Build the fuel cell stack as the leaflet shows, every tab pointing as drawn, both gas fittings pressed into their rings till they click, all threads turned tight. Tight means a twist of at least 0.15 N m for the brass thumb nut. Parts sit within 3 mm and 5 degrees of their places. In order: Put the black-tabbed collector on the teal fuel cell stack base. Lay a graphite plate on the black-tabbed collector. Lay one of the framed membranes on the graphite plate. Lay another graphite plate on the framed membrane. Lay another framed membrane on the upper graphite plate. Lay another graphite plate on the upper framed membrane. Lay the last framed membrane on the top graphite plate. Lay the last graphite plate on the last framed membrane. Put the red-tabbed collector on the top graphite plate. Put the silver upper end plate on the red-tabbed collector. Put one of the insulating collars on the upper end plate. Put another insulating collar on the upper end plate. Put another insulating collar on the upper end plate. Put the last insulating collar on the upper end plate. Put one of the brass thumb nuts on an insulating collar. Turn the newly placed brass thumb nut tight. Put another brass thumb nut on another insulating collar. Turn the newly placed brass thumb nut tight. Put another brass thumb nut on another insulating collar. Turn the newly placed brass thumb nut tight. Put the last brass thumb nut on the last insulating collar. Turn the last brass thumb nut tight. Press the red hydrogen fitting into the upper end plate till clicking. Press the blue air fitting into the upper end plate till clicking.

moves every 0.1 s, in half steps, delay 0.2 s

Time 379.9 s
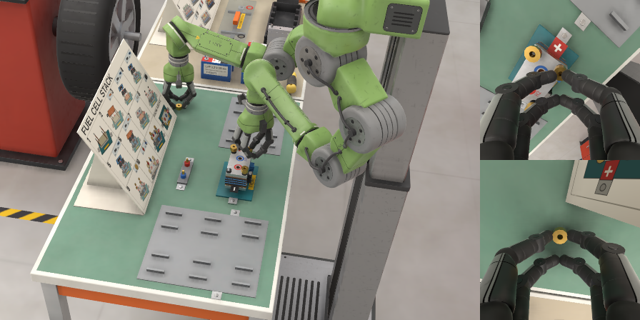C543 R468820662499600500400499490015t518485647i518516647m482506643r482492644e542763642 L523799583499600502590500544005t519509645i518488644m482495644r482505644e567749520

L502498500t499504501i500498502m500492502r500508502e495504505
L502492502t499505501i500496502m500492502r500509502e495498507
L504490501498498498500t500506501i500495502m500493502r500507502e495496505
L506490501498480500500t500502500i500497501e497498505
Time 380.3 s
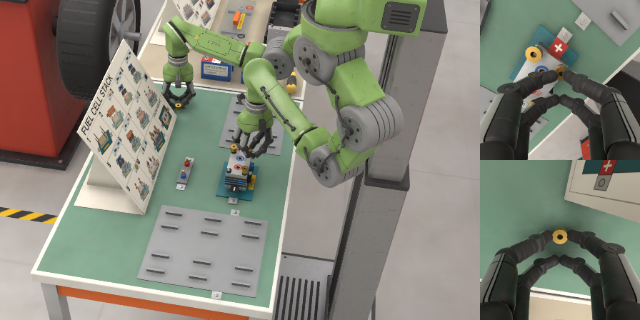C543 R467820663499600500400499490015t518485647i518516647m482506643r482492644e542763642 L523798583500600501590500543006t518511646i518489645m482491645r482509645e566750520

Re500498500 L508494503500456500500t500498500i500501500m500501501r500499501e496508503
L511500507500426500500t500495498i500507497m500506498r500495498
L512502511500402500500t500499500i500502500m500501500r500498500
L512504512500392500500t500496499i500506498m500506498r500493498
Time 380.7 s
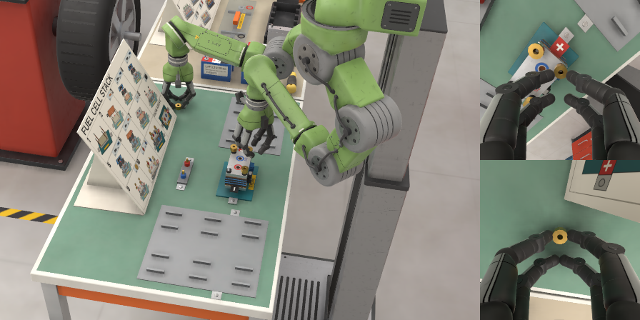C543 R467820663499600500400499490015t518485647i518516647m482506643r482492644e542762642 L524796584500600500579500561011t518513646i518486646m482487647r482513647e565751521

L508502515500388500500t500492497i500512495m500512495r500487495
L506500517500388500500t500499500i500501500m500501500r500499500
L502500518500388500500t500504502i500494503m500495502r500506502
L498500516500390500500e488510518
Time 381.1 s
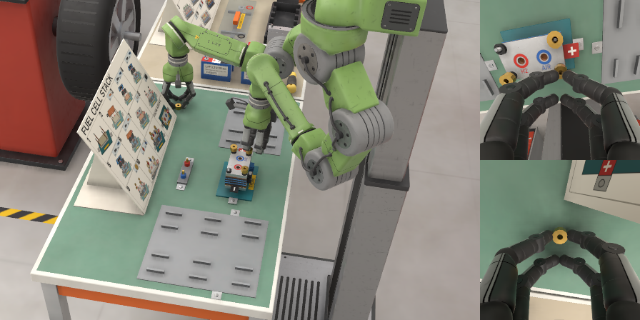C543 R467820663499600500400499490015t518485647i518516647m482506643r482492644e542762642 L525797586500600500515500599000t518508644i518495643m482493644r482506644e563756523

L494500515500390500500e492502515
Re498504500 L492500513500388500500e492492515
L491500511500388500500e494494513
L489500508500388500500e494498513
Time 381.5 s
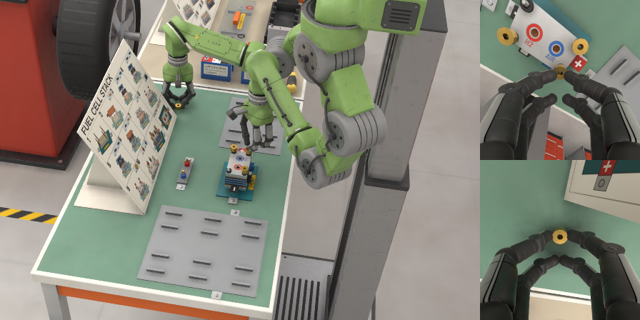C543 R467820663499600500400499490015t518485647i518516647m482506643r482492644e542762642 L524797590500600500441500581008t518512647i518488647m482489646r482512646e561756526

L485498506500390500500e494502513
L484500502500390500500e495502511
L484500500500392502500e497500508
L488500498500410502500e499500504
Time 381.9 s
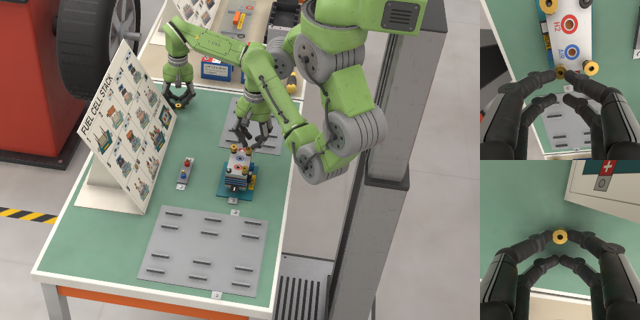C543 R467820663499600500400499490015t518485647i518516647m482506643r482492644e542763642 L521797592501600499400501506009t518512647i518488647m482488646r482512646e560756529

L494500497500434500500
L497500496500464500500
hold
hold
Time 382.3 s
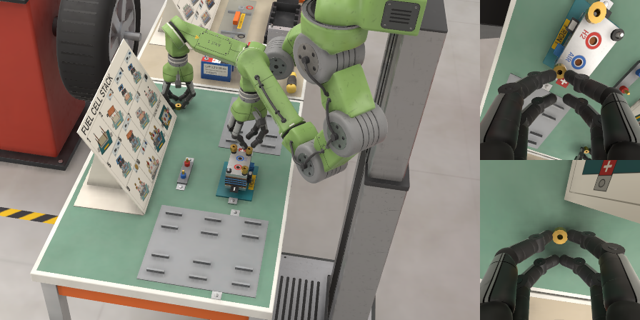C543 R467820663499600500400499490015t518485647i518516647m482506643r482492644e542762642 L519797591500600500409500459009t518512647i518488647m482488646r482512646e559757530

hold
L502502500502500500500
L502506500
L502512500
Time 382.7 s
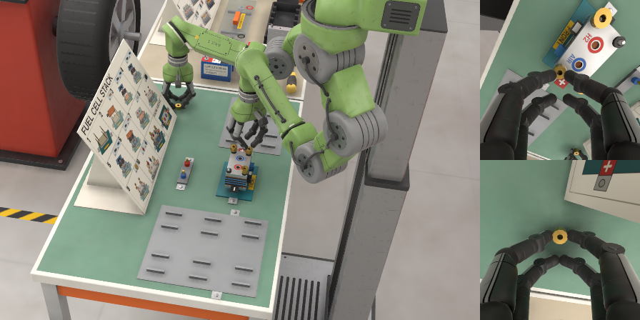C543 R467820663499600500400499490015t518485647i518516647m482506643r482492644e542762642 L519797591500600500410500457009t518512647i518488647m482488646r482512646e560757530

L502516500
L502518500
L502522498t500498500i500501501m500502500r500498500
L502522498t500496498i500504499m500505498r500495498
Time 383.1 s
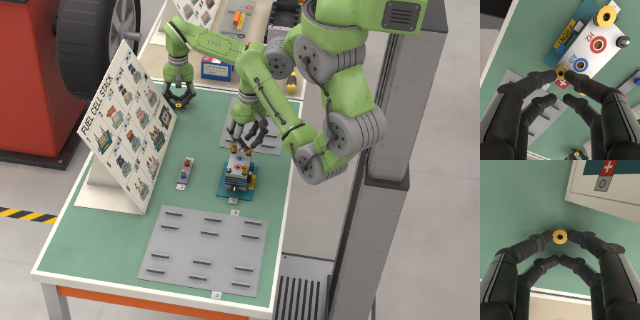C543 R468820663499600500400499490015t518485647i518516647m482506643r482492644e542762642 L519798592500600501410500457008t518512646i518488645m482488646r482512646e560758530

Lt500490496i500513496m500514494r500485494
L500522498t500484493i500521491m500521489r500478489
Lt500483493i500523489m500520489r500480489
hold
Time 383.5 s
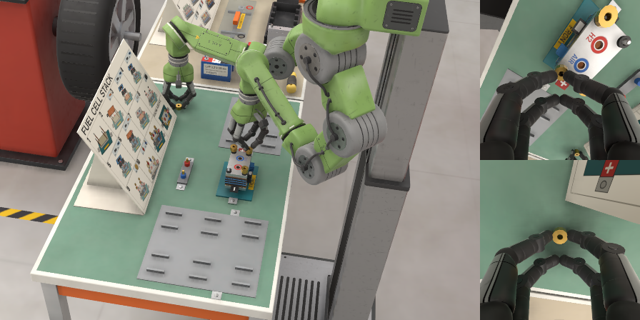C543 R468820663499600500400499490015t518485647i518516647m482506643r482492644e542762642 L519799592500600500410500457005t518510645i518489644m482494644r482505644e559758530

L502522498502504502500m500518490r500482490
L502522498502516502500
L504522497500528500500
L506522499500536500500
L506522497502538500500
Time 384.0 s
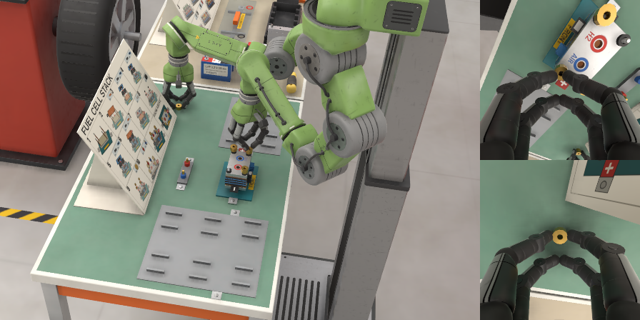C543 R468820663499600500400499490015t518485647i518516647m482506643r482492644e542762642 L519798592500600500407500463005t519510645i518489644m482495644r482505644e559757530

L506522497502538500500
L505522495502536500500
L505522495500526500500
hold
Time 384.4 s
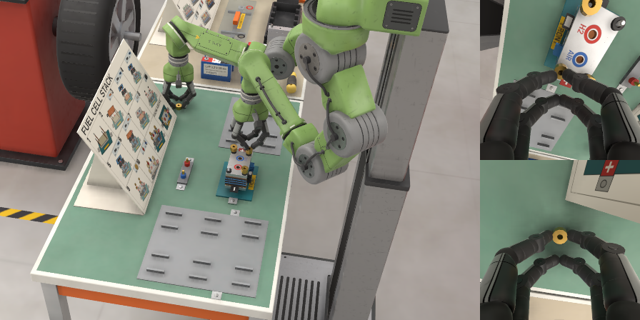C543 R468820663499600500400499490015t518485647i518516647m482506643r482492644e542762642 L521798592500600500401500489005t520510645i518489644m482495644r482505644e560757529

hold
hold
L503522494502516498500
L505522493502532498500
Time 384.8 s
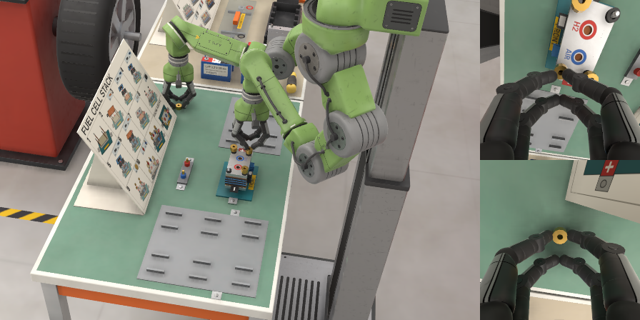C543 R468820663499600500400499490015t518485647i518516647m482506643r482492644e542762642 L521798592499600499400499494005t520510645i518489644m482495644r482505644e560756529

L505522491502540498500
L505522491502540500500
L505522491502540500500
L505522491502538500500
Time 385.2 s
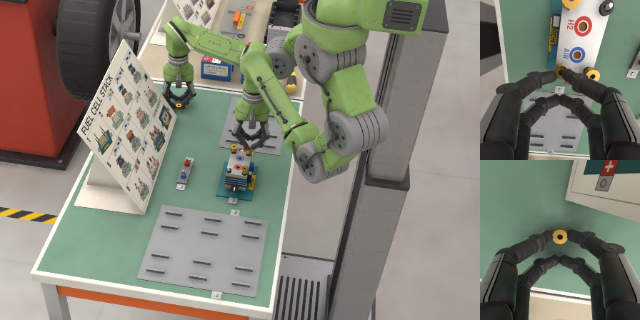C543 R468820663499600500400499490015t518485647i518516647m482506643r482492644e542762642 L522798592500600500401500513005t520509645i518488644m482495644r482505644e560755528

L503522492500526498500
hold
hold
Lt498486493i500523490r500483490
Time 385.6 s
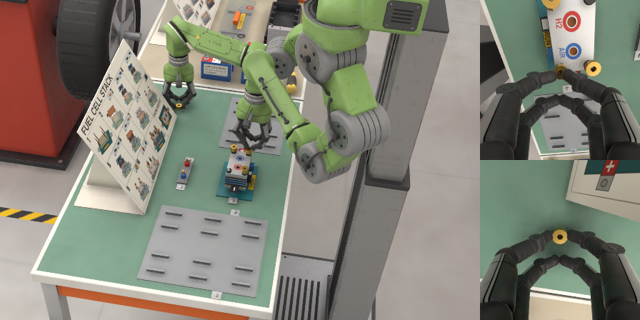C543 R468820663499600500400499490015t518485647i518516647m482506643r482492644e542762642 L523798592500600500405500532005t520509645i518488644m482495644r482505644e560755528

L499522492502506500500
L501522490502518498500
L501522490502530498500
L502524488502538498500
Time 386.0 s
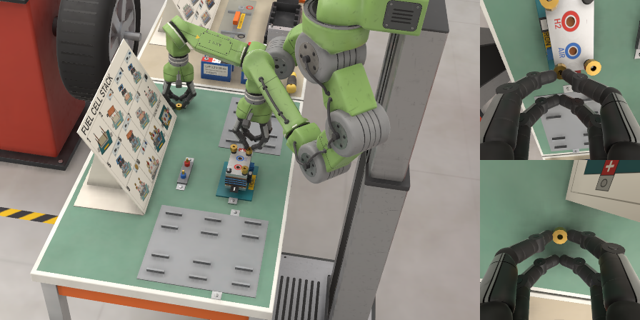C543 R468820663499600500400499490015t518485647i518516647m482506643r482492644e542762642 L523798592500600500407500536005t520509645i518488644m482495644r482505644e560755528

L502524488500540500500
L500524488500540500500
L500522488500538498500
L499522490502526498500
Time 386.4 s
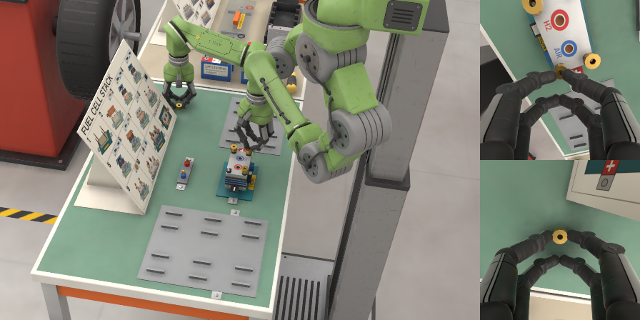C543 R468820663499600500400499490015t518485647i518516647m482506643r482492644e542762642 L524799591499600500419500558005t520509645i518488644m482495644r482505644e561753526

hold
hold
L497524490500518498500
L497526490500532498500
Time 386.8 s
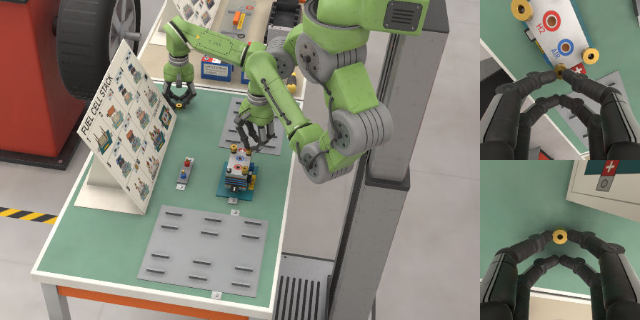C543 R468820663499600500400499490015t518485647i518516647m482506643r482492644e542762642 L524799591500600500425499566005t520509645i518488644m482495644r482505644e561753526

L498526488500540498500
L498526488500542498500
L496526488500542498500
L496526488502538498500
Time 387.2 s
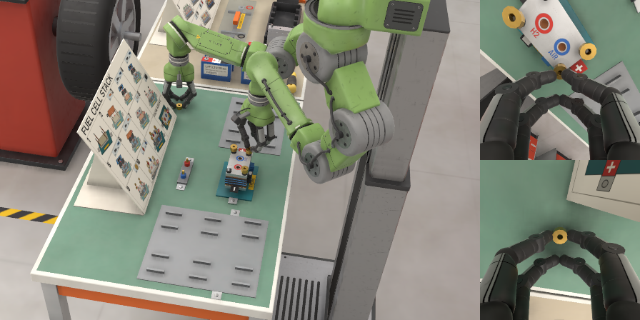C543 R468820663499600500400499490015t518485647i518516647m482506643r482492644e542762642 L525799590499600500444500583005t520509645i518488644m482495644r482505644e562752525

L495524491501526496500
hold
hold
L493526495500504498500
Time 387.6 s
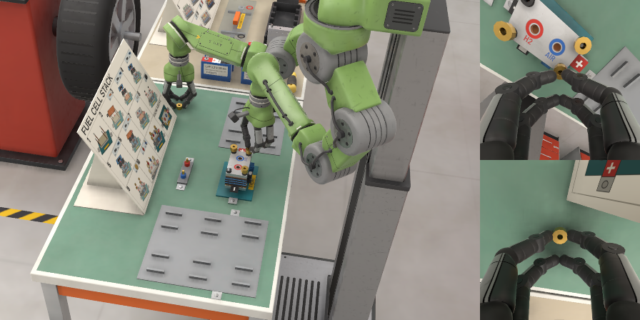C543 R468820663499600500400499490015t518485647i518516647m482506643r482492644e542762642 L526799589500600500455500590005t520509645i518488644m482495644r482505644e562751524

hold
hold
L493524493499518496500
L495524491499532496500
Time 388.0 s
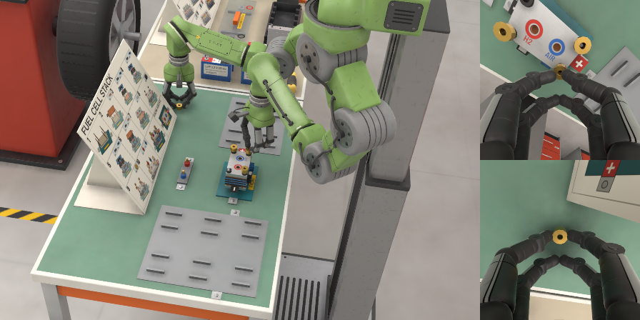C543 R468820663499600500400499490015t518485647i518516647m482506643r482492644e542762642 L526799589499600500456500590005t520509645i518488644m482495644r482505644e562751524

L495526491500540498500
L495526491500542498500
L493524491499542496500
R496502501 L493524491499540496500e506508497
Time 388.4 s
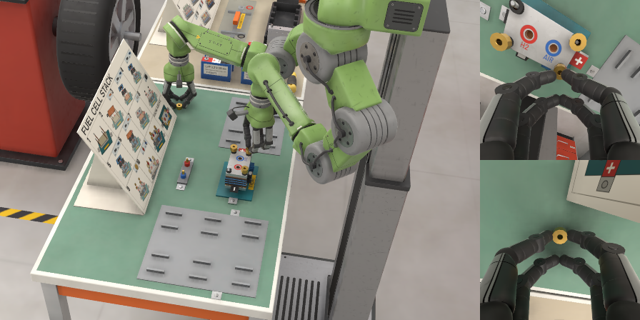C543 R468820663499600500400499490015t518485647i518516647m482506643r482492644e542762642 L526799588499600500477500597005t520509644i518487644m482495644r482505644e563750523

L491524493499526496500e506512497
hold
L494524499499506496500
hold
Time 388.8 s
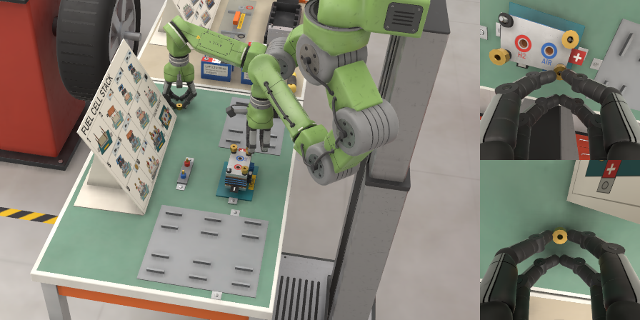C543 R468819663499600500400499490015t518485647i518516647m482506643r482492644e542763642 L526799588499600500493500600005t520509645i518488644m482495644r482505644e563750522

hold
L494524497499518496500
L493524495499532496500
L493524493499540496500
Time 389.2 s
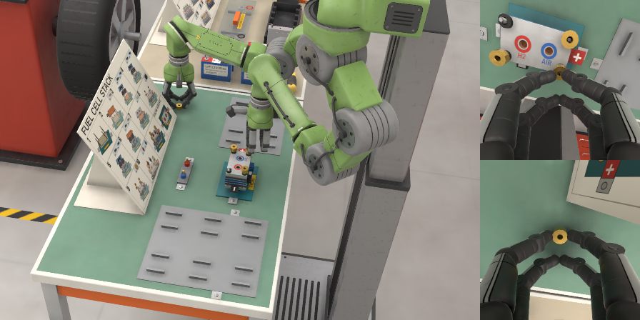C543 R468819663499600500400499490015t518485647i518516647m482506643r482492644e542763642 L526799587499600500496500600005t520509644i518487644m482495644r482505644e563750522

Re500498500 L493524493499542496500e504514499
L493524495499542496500
L493524495497540496500
L494524497497526496500
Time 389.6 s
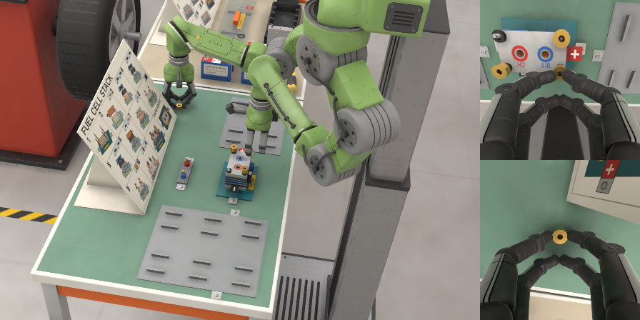C543 R468819663499600500400499490015t518485647i518516647m482506643r482492644e542763642 L525799586499600501525500597005t520509645i518488644m482495644r482505644e564750521

hold
hold
L496524499497514496500
L496524499497524496500
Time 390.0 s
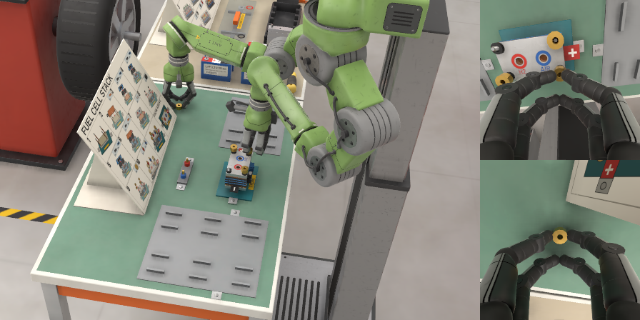C543 R468819663499600500400499490015t518485647i518516647m482506643r482492644e542763642 L525799586498600501532500595005t520509644i518488644m482495644r482505644e564750521

Re500498500 L495524497497528496500e501514504
L495524497497528494500
L498524498497520494500
hold
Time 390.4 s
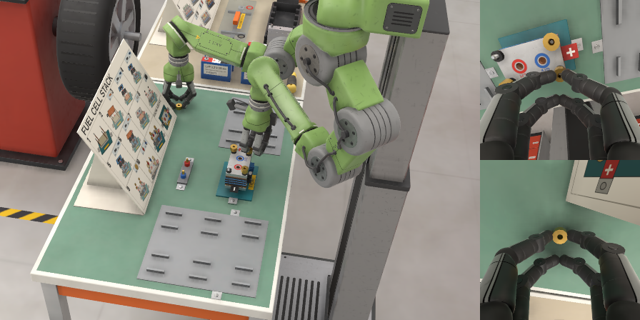C543 R468820663499600500400499490015t518485647i518516647m482506643r482492644e542762642 L525799585498600501546500589005t520509644i518488644m482495644r482505644e565751521

hold
L502518498
L504512497t499490496i500518494m500512494r500488494
L506504497t499499500i500507500m500501500r500500499
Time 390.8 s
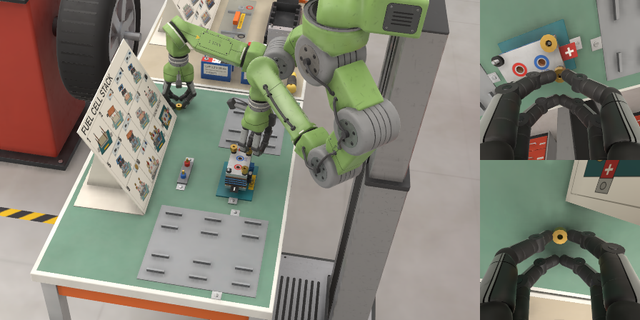C543 R468820663499600500400499490015t518485647i518516647m482506643r482492644e542763642 L525799585499600501549500587005t520509645i518488644m482495644r482505644e565751521

L506496497t499505502i500498502m500492503r500508503
L506490499t499506502i500497502m500491503r500508503
L504488499t499506502i500496502m500493502r500507502
L504492499500502500500t499502501i500498501
